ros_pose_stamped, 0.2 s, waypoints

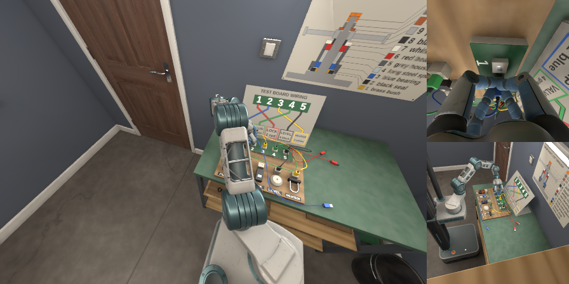R 561 153 64, 1 -56 -83, 74 -55 38, 14, tips 0 -14 153, 8 0 150, 0 20 156, -18 0 156. Base. Head 20 52. Camera 10 188 706, 58 21 -79, 33 -94 0
pose: {position: {x: 0.5609, y: 0.1532, z: 0.0644}, orientation: {x: 0.873, y: 0.390, z: -0.116, w: 0.268}}
gripper: {position: 0.0145}
thumb: {thumb_x: 0.0000, thumb_y: -0.0138, thumb_z: 0.1529}
index: {index_x: 0.0080, index_y: 0.0000, index_z: 0.1501}
middle: {middle_x: 0.0000, middle_y: 0.0197, middle_z: 0.1562}
ring: {ring_x: -0.0185, ring_y: 0.0000, ring_z: 0.1564}
base: {forward: 0.0000, left: 0.0000, turn_left: 0.000}
head: {pan: 0.341, tilt: 0.909}

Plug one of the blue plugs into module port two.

pose: {position: {x: 0.5612, y: 0.1529, z: 0.0627}, orientation: {x: 0.874, y: 0.391, z: -0.116, w: 0.266}}
gripper: {position: 0.0196}
thumb: {thumb_x: 0.0000, thumb_y: -0.0219, thumb_z: 0.1564}
index: {index_x: 0.0177, index_y: 0.0000, index_z: 0.1548}
middle: {middle_x: 0.0000, middle_y: 0.0152, middle_z: 0.1542}
ring: {ring_x: -0.0140, ring_y: 0.0000, ring_z: 0.1544}
